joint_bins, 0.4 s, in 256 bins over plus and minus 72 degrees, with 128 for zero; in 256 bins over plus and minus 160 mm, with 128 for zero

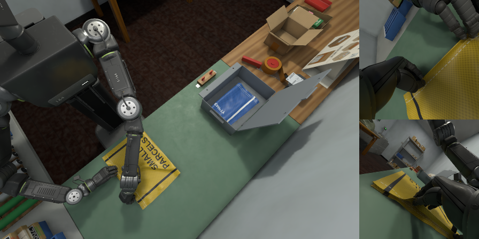R joints 29 50 -63 86 138 -51 -107, 403 -126 25, 0 55 -83, 0 83 55, 0, tips 13 34 106, 18 44 106, 3 43 106, -10 38 103, -23 40 92. L joints 67 -11 -98 35 94 -44 -50, 561 -126 22, 15 18 -97, -5 98 17, 0, tips 14 -34 103, 18 -47 104, 4 -46 104, -11 -44 103, -24 -45 91. Torso joints 782. Base. Camera 691 87 951, -26 23 -94, 67 74 -1

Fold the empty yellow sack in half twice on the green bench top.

129 127 128 127 128 127 128 0 128 128 128 128 128 128 128 128 128 128 128 128 128 128 128 127 129 131 128 130 130 124 0 128 128 128 128 128 128 128 128 128 128 128 128 128 128 128 128 128 128 128
